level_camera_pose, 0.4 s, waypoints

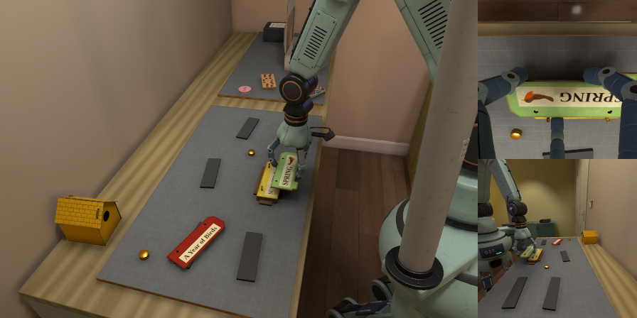R 121 624 737, -1 100 0, -72 -1 -70, 77, tips 0 -47 146, 38 21 146, -42 24 147. Base. Camera 690, -3 63 78, 100 5 0
R530656434499600500428499430077t500500500i500500500m500500500 B500500500

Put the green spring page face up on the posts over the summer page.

R530656434499600499429499430057t500506499i492497499m509495499
